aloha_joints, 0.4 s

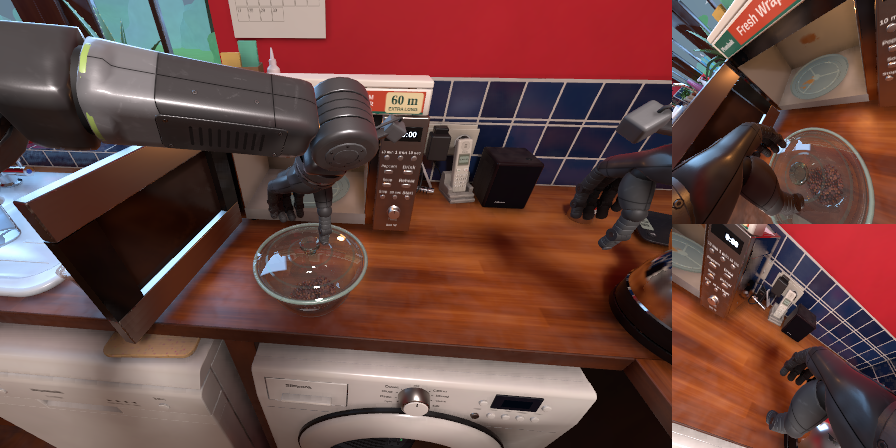R joints 139 76 -109 114 83 -84 47, 432 -375 1141, 0 0 -100, 98 -18 0, 54, tips 15 13 124, 21 81 125, 4 82 125, -13 81 122, -28 84 109. L joints 129 12 -111 95 91 -90 112, 492 43 1097, 0 0 -100, -81 -59 0, 70, tips 15 -4 124, 21 -89 125, 4 -90 125, -13 -90 122, -28 -91 108. Torso joints 285. Base. Head 0 34. Camera 105 -2 1390, 80 0 -60, 0 -100 0
[2.252, 0.206, -1.944, 1.651, 1.581, -1.573, 1.953, 0.73, 0.015, -0.004, 0.124, 0.021, -0.089, 0.125, 0.004, -0.090, 0.125, -0.013, -0.090, 0.122, -0.028, -0.091, 0.108, 2.424, 1.330, -1.896, 1.998, 1.450, -1.471, 0.816, 0.56, 0.015, 0.013, 0.124, 0.021, 0.081, 0.125, 0.004, 0.082, 0.125, -0.013, 0.081, 0.122, -0.028, 0.084, 0.109, 0.285, 0.000, 0.000, 0.000, 0.000, 0.600]

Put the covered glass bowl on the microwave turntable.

[2.254, 0.207, -1.944, 1.655, 1.581, -1.574, 1.957, 0.73, 0.015, -0.004, 0.124, 0.021, -0.090, 0.125, 0.004, -0.089, 0.125, -0.013, -0.090, 0.122, -0.028, -0.091, 0.108, 2.426, 1.333, -1.895, 2.002, 1.450, -1.473, 0.817, 0.56, 0.015, 0.013, 0.124, 0.021, 0.082, 0.125, 0.004, 0.081, 0.125, -0.013, 0.082, 0.122, -0.028, 0.084, 0.109, 0.285, -0.055, -0.001, -0.004, -0.002, 0.599]
